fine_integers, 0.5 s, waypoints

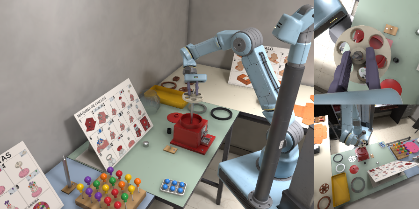R 440 231 277, -60 24 -76, 38 92 -1, 24. Base. Camera -616 843 918, 80 -33 -50, -38 -92 0
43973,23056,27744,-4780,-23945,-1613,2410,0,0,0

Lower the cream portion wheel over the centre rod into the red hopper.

43921,23018,18124,-4792,-23968,-1604,0,-1,-3,1
